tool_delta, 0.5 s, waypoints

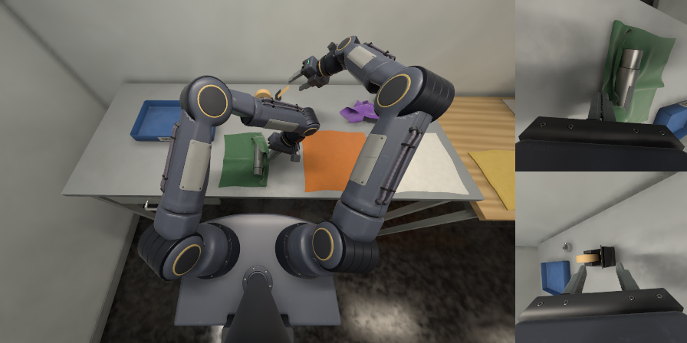R 165 480 659, -56 74 37, 80 60 0, 55. L 56 611 380, -43 90 0, -90 -43 0, 2. Base. Head 0 63. Camera 1489, 0 89 45, 100 0 0

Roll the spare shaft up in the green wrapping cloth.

R500500500 L500500499500500500518 B500500500
